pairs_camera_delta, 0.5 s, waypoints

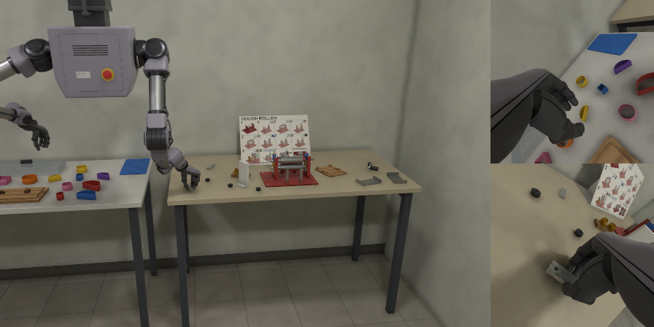R -277 118 2027, 1 94 35, 61 -28 74, 17, tips 15 31 123, 22 64 125, 5 63 125, -11 40 60, -27 38 54. L -994 -83 1969, 0 94 35, -23 34 -91, 31, tips 15 -24 124, 23 -70 125, 5 -70 125, -13 -70 121, -33 -71 109. Base. Camera 822, 0 -94 -34

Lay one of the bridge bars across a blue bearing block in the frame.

R: position x=+0 y=-87 z=-32 rotation rx=-0.1 ry=+0.1 rz=+0.0 grip=-14 thumb thumb_x=+2 thumb_y=+14 thumb_z=-4 index index_x=+0 index_y=-6 index_z=-2 middle middle_x=+0 middle_y=-6 middle_z=-3 ring ring_x=+0 ring_y=+1 ring_z=-2 little little_x=+0 little_y=+1 little_z=-2 | L: position x=+0 y=+0 z=+0 grip=+1 thumb thumb_x=+0 thumb_y=+0 thumb_z=+0 index index_x=+0 index_y=+0 index_z=+0 middle middle_x=+0 middle_y=+0 middle_z=+0 ring ring_x=+0 ring_y=+0 ring_z=+0 little little_x=+0 little_y=+0 little_z=+0 | base forward=+1 left=-1 turn_left=+0.0
